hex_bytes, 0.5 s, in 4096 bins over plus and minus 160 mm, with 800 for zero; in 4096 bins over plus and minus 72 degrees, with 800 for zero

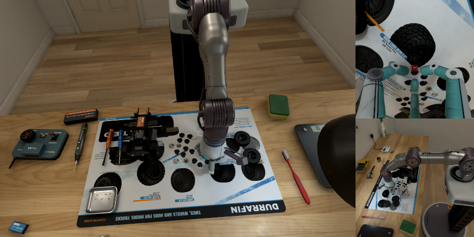R 68 591 288, 0 100 -4, -93 -1 -38, 24, tips 0 -19 111, 16 9 111, -16 9 111. Camera 610, -5 79 61, 100 6 0

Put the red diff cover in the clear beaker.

7FA7F68CA7F9806823CC4800800800800800800800800800
